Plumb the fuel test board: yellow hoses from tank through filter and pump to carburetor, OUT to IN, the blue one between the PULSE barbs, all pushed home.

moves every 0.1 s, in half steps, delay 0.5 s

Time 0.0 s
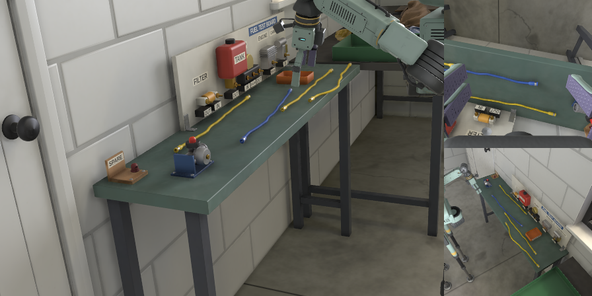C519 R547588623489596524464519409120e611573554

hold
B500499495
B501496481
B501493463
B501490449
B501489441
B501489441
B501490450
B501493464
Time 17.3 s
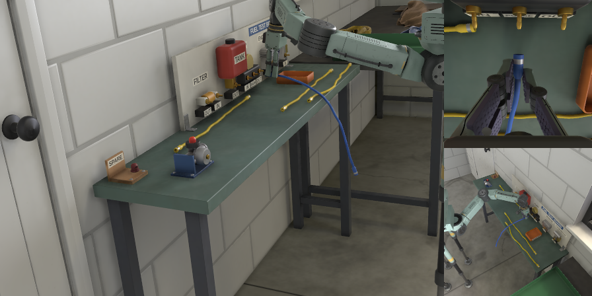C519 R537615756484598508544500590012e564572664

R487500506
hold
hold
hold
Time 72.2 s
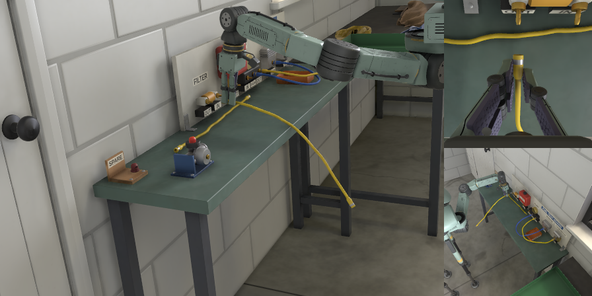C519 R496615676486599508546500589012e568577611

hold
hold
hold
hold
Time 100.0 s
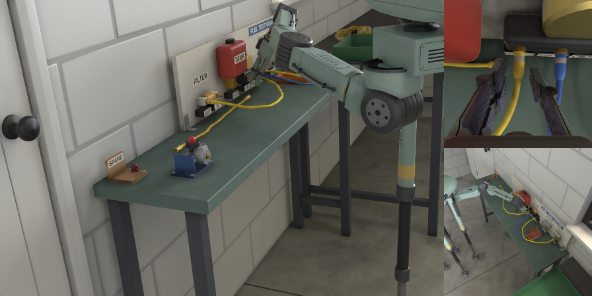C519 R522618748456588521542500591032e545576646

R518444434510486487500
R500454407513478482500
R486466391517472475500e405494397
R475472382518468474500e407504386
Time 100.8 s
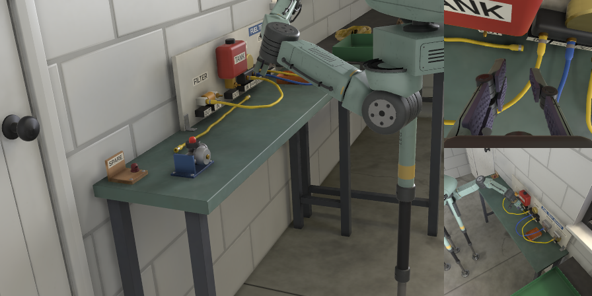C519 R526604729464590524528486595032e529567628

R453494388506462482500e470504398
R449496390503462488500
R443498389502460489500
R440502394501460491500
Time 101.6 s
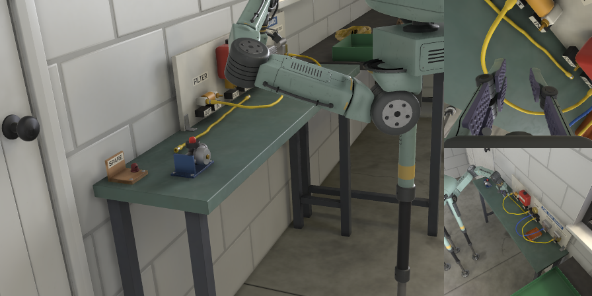C519 R509598680474594524471469591032e509569581

R415528419488462486500
R410534425483462485500
R407536433480466486500
R410536440481468489500
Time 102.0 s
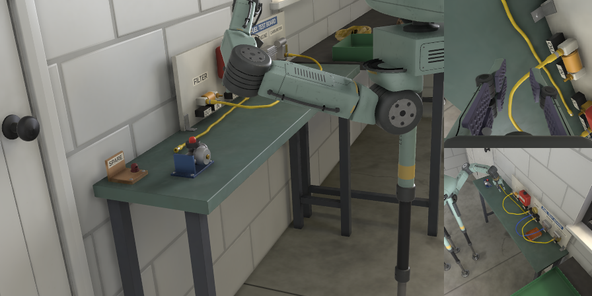C519 R494600658475596515444473578032e510569563

R418534446482470491500e496502523
R435528457485476494500
R455518471489484496500
R478508487494492499500
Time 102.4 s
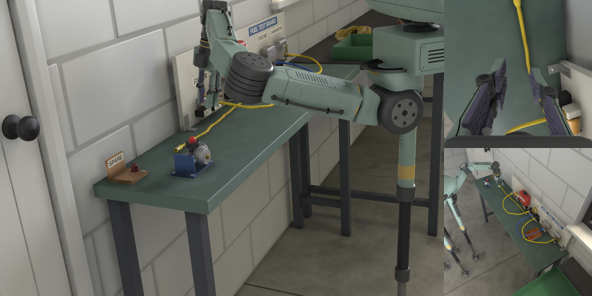C519 R475607642484599499423488562032e509572560

hold
hold
hold
hold
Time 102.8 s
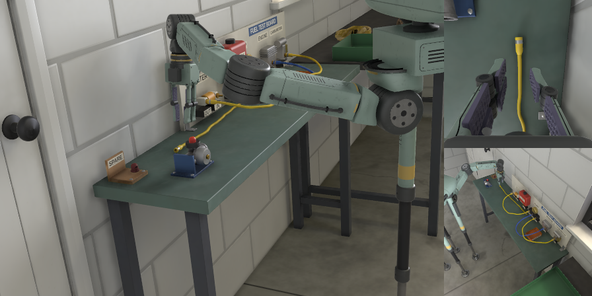C519 R461613632492599486412500548032e508573564

hold
R501500503
hold
hold
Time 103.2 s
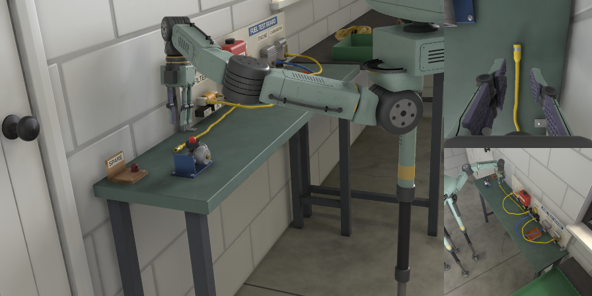C519 R461613632492599485412500547032e508573564

hold
R498518496
R497536493
R495552488500498500500
R495556488
R498550492e497520486
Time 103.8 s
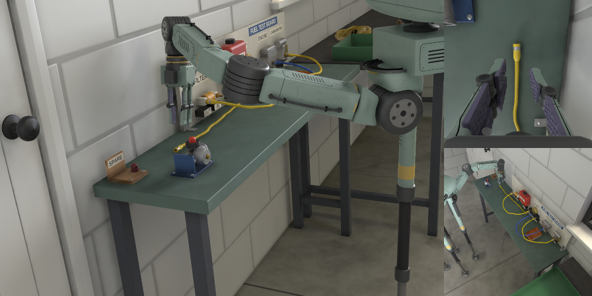C519 R461613632492599485412500547032e508573565

R499542495e497516489
R499532497e497514493
R500526500e498512496
R500516500
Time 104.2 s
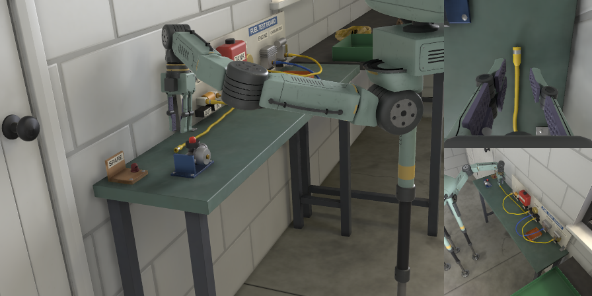C519 R460620631492598485411500546032e507577562

hold
R499506502500500500468
hold
hold
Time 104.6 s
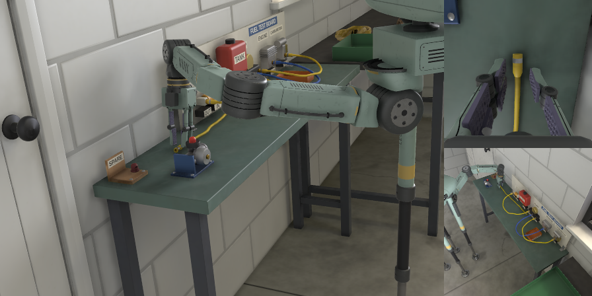C519 R460630629492598485411500546032e506581560

hold
hold
hold
hold
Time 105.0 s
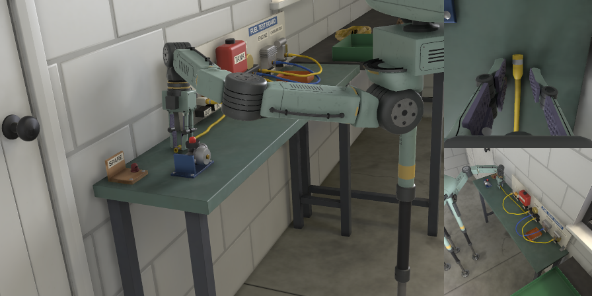C519 R460630629492599485411500546031e506582560

hold
R499494502
R499478502
R501458503
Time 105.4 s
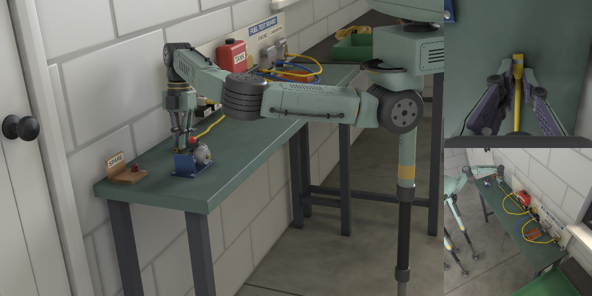C519 R460630630492599485411500546013e506582560

R502442504
R504442505
R502454504e505470515
R501472503
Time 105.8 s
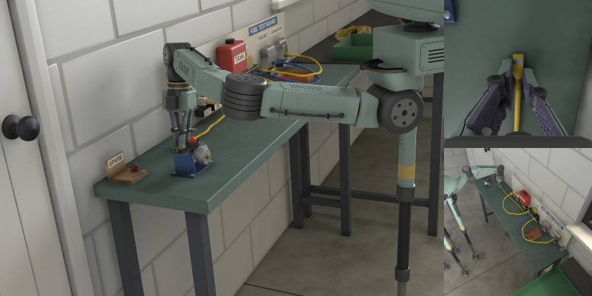C519 R460630630492599485411500546012e507581560

hold
R500498500
hold
hold
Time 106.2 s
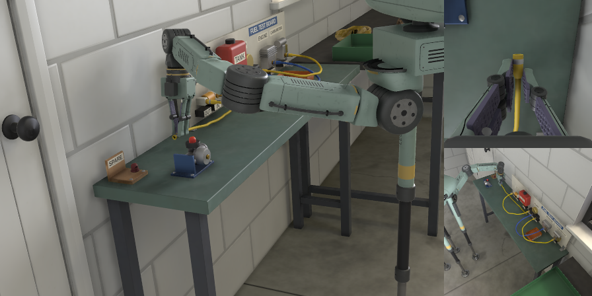C519 R460618631492599485411500546012e508575562

hold
R518488490501506498500
R538474476504516498500
R558456458507526497500e519484430
R572446445509532493500e534462415
R582440440507536492500e543456412
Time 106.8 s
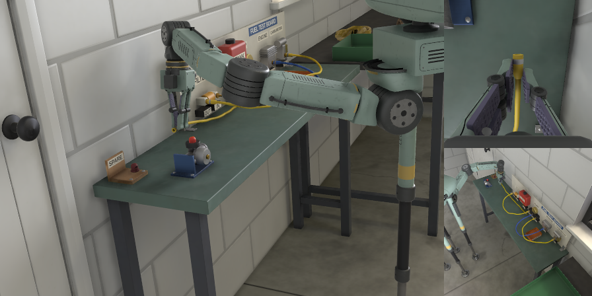C519 R460616631492598485411500546012e508574563

R585438439507538492500e543474416
R588438438509538493500e542492418
R586438437510538494500e544494422
R589434437510540494500e559478421
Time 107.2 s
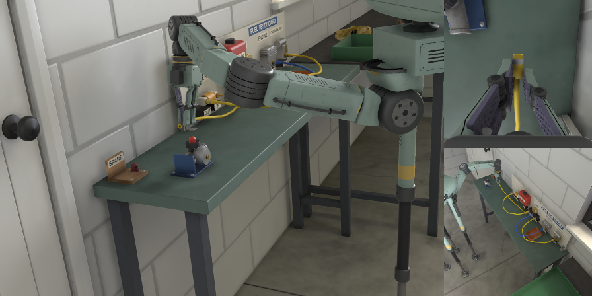C519 R469609625491599489419499558012e512570549

R587436440508540495500e557482432
R589436444508542498500e556490438
R591438452510544499500e558488441
R593446474509548501500e539494462
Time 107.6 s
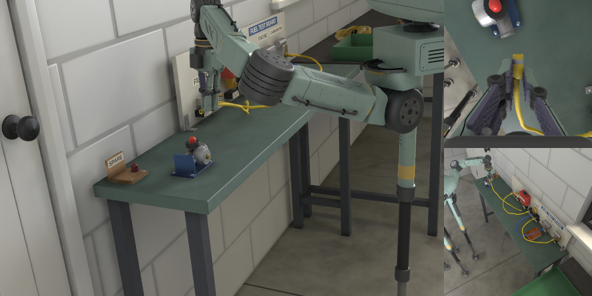C519 R488596612492600498438497578012e522566531

R586460504508554502500e509504489
R560488552504550505500
R536512591501544505500
R512530612500534504500
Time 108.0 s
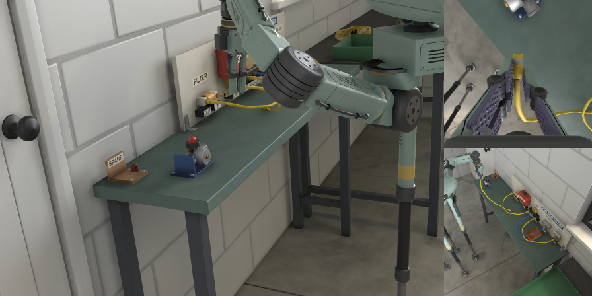C519 R507582599493600507463491593012e535563517

R493540617499524506500
R484544614499518506500e443498592
R482546617499516506500e446502598
R480548616499514506500
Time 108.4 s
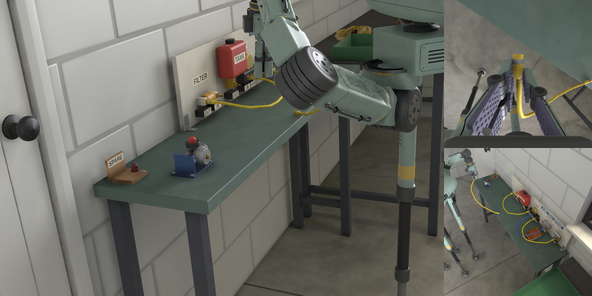C519 R522577604494599514498486599012e532562521

R480546616499516506500
R482544613499516506500
R479546613499514506500
R480546616499514506500e484506605
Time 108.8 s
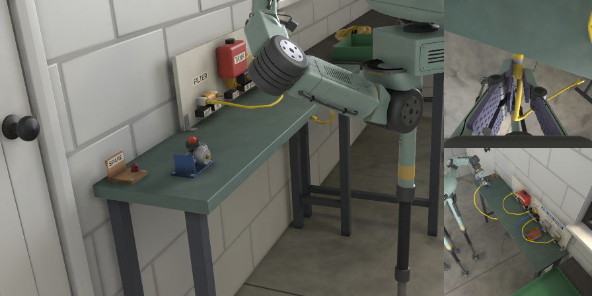C519 R521585629492599513517489598012e520560541

R478546615497514505500e491508609
R476544607497514505500e496514600
R472546598499514506500e498522594
R469546584499512506500e500524579
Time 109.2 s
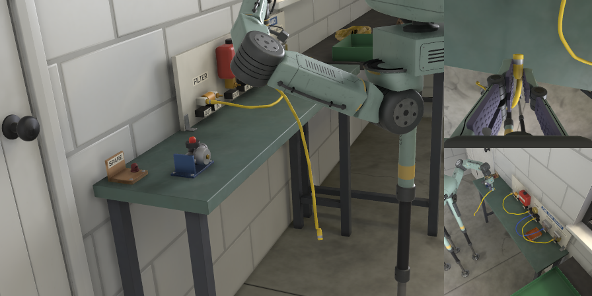C519 R517595653490599511528493596012e513561563

R466542568500510504500e502524564
R467536552498508503500
R473528537498506503500
R484516523501504503500
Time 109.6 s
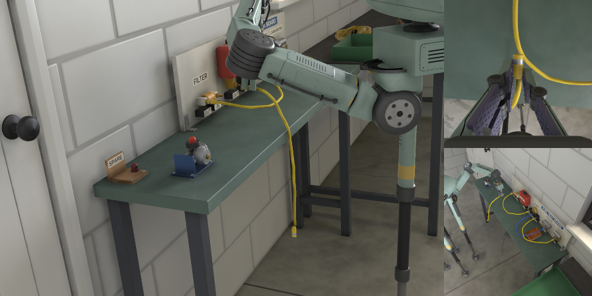C519 R512605676488599508539497592012e512563585

hold
hold
hold
hold
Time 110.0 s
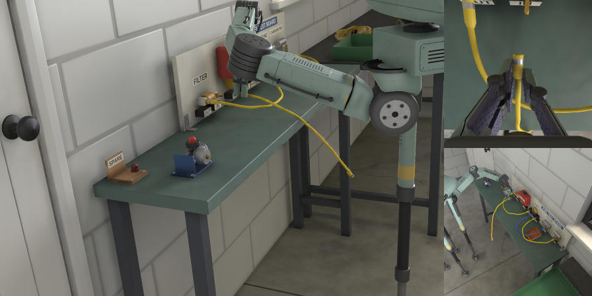C519 R506613690486599507545500589012e513568597

hold
hold
hold
hold
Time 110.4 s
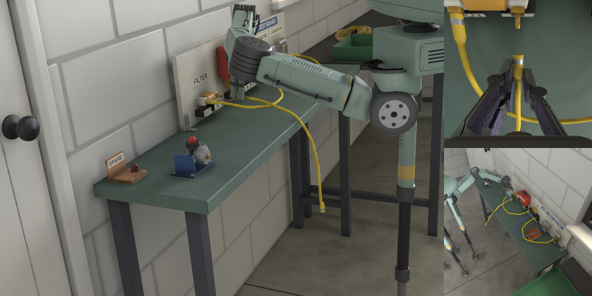C519 R504615692485599508546500589012e513569598

hold
hold
hold
hold
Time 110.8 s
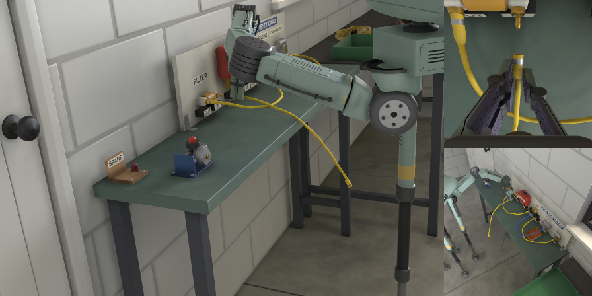C519 R504615692485599508546500589012e513569598

hold
hold
hold
hold
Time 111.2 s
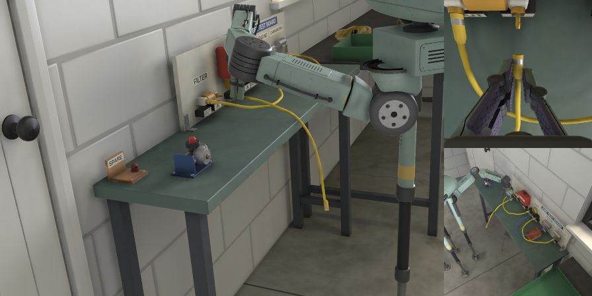C519 R504615692485599508546500589012e512569598

hold
hold
hold
hold
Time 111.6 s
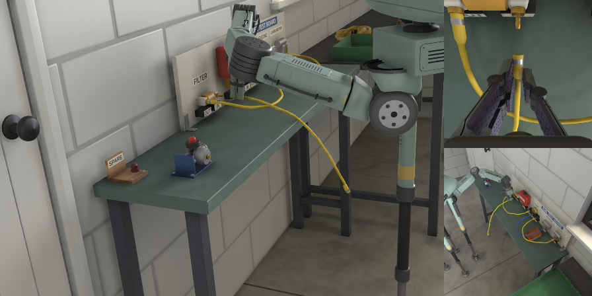C519 R504615692485599508546500589012e512569598

hold
hold
hold
hold
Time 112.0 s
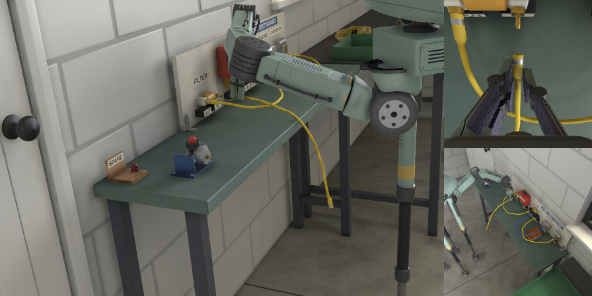C519 R504615692485599508546500589012e512569598

hold
hold
hold
hold
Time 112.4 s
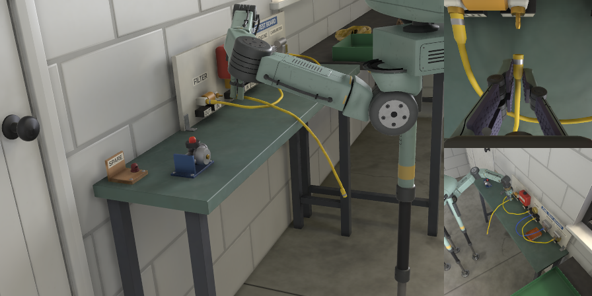C519 R504615692485599508546500589012e512569598

hold
hold
hold
hold
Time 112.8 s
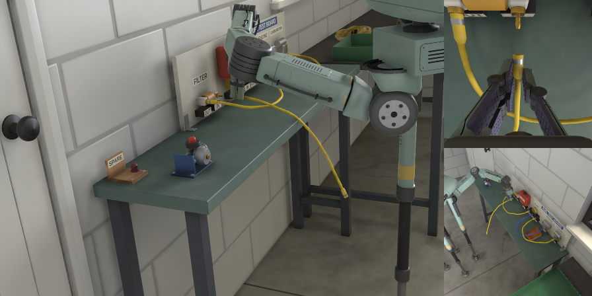C519 R504615692485599508546500589012e512569598

hold
hold
hold
hold
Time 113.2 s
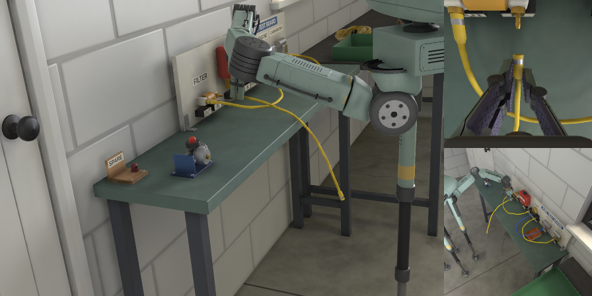C519 R504615692485599508546500589012e512569598

hold
hold
hold
hold
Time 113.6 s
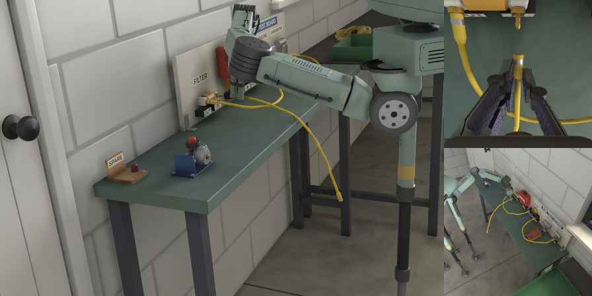C519 R504615692485599508546500589012e512569598

hold
hold
hold
R483500509499500502500
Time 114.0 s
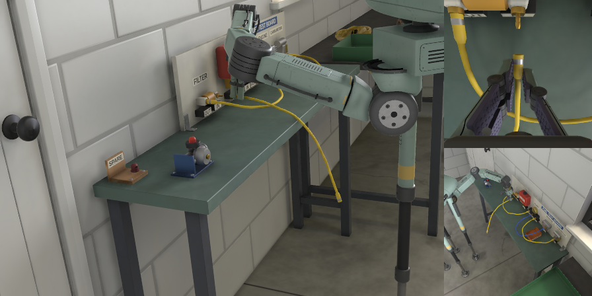C519 R504615692485599508546500589012e512569598

R467500516
R466502517
R470502515502500501500
R476500513
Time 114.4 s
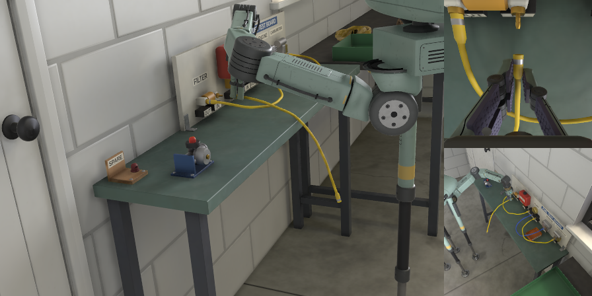C519 R504615692485599508546500589012e512569598

R479500511
R487500506501498503500
R491500504
hold
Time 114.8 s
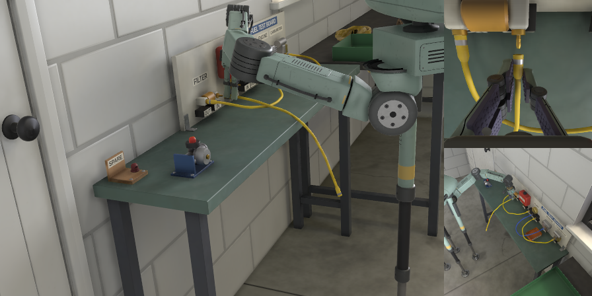C519 R498615695485599508546500589012e513570602

hold
hold
hold
R487500506
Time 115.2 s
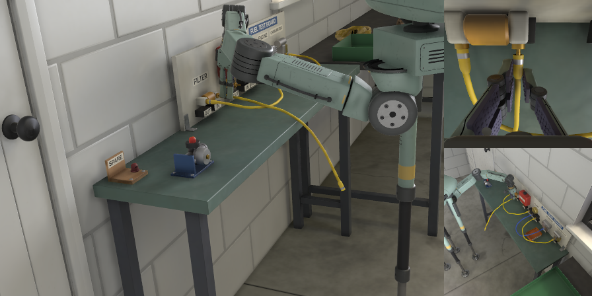C519 R496615696484598508546501589012e514571603

R479500511
R473500514
R467502516
Re502496504
R478502510
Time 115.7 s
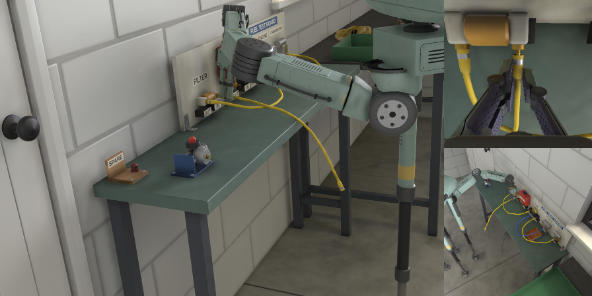C519 R496615696484598507546501589012e514571604

R484502507
R492502502
R498502499
R504502498
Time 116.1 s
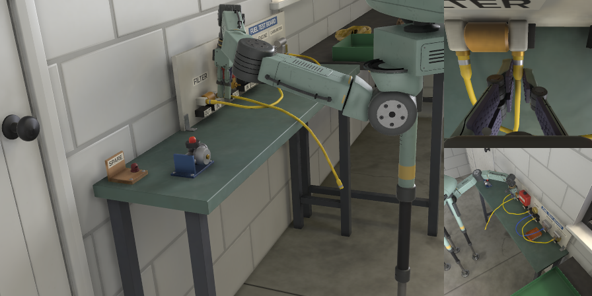C519 R494614697486599506546501589013e515571606

R504502498
hold
hold
R504500498498500499520
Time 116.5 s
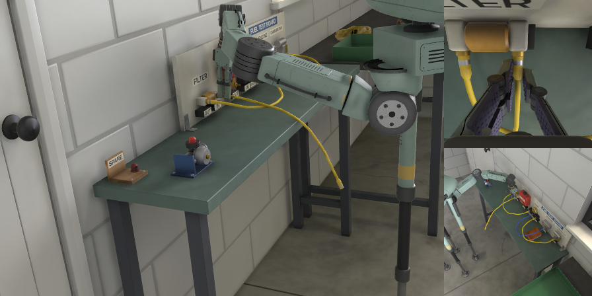C519 R494615697484598507546501589012e514570604

hold
hold
hold
hold
hold
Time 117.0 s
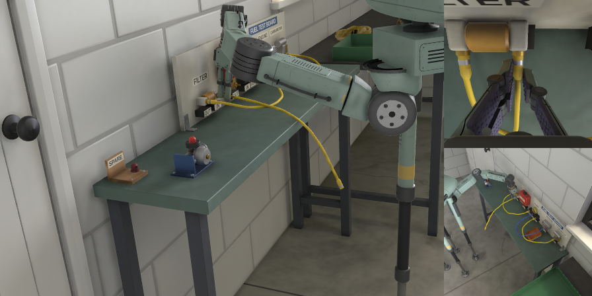C519 R494615697483598508546500589012e514570604

hold
hold
R504488498
R510466494
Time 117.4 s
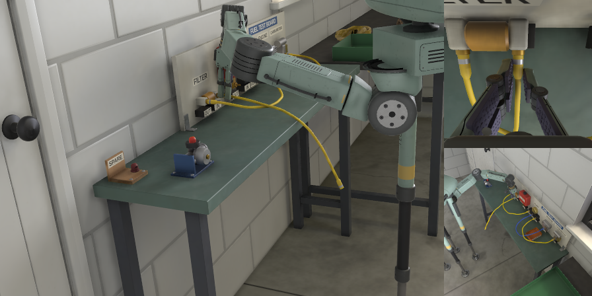C519 R495615697483598508546501589020e514570604

R529450490499510502508
R554448483497524505500e509464482
R573462478492538509500e508464479
R583482477488548512500e506474482
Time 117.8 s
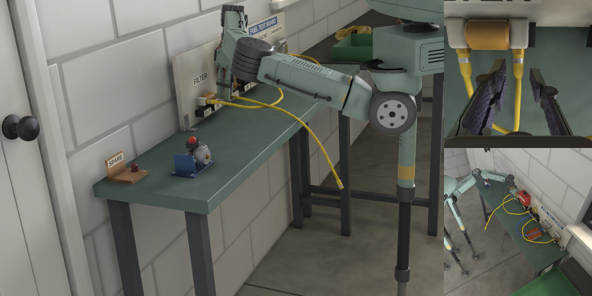C519 R495614697484598508546501589032e514570604

R588496478487552513500e505482487
R588500478486554512500e507484492
R588500478484554511500e506490501
R588500478484552511500e498510515
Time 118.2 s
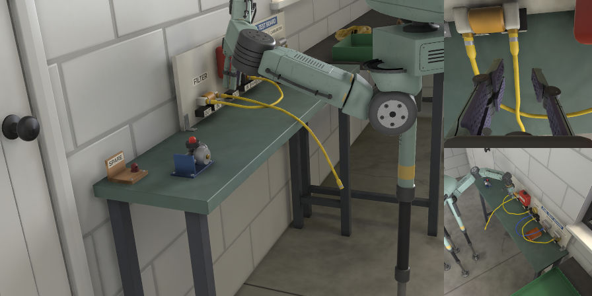C519 R505604693481598508559505580040e515563600

R588502478483552513500e500514523
R585504478481552512500e507502523
R583508477481552512500e513492524
R582514476481552512500e515490525
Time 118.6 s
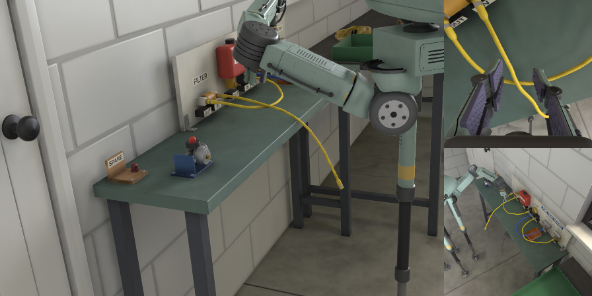C519 R524603689474596507584519550040e517560598

R577522476478552513500e514494527
R570530476477550512500e514498532
R566536474477550512500e513502533
R565544473477550512500e514506536
